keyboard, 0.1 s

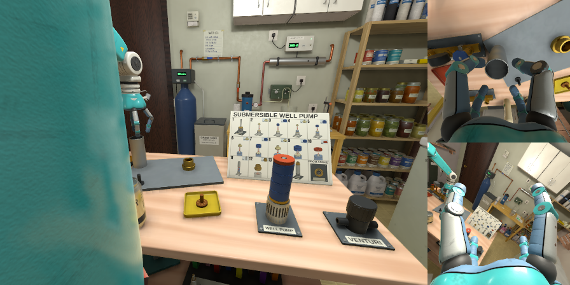R 245 -290 67, -21 7 97, 95 25 19, 126, tips 0 -73 123, 72 0 123, 0 72 123, -72 0 123. L -272 163 602, -1 100 0, 87 1 50, 62, tips 0 38 123, 38 0 123, 0 -38 123, -38 0 123. Base. Head 60 19. Camera 309, 0 33 95, 100 0 0

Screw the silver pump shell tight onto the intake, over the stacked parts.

-
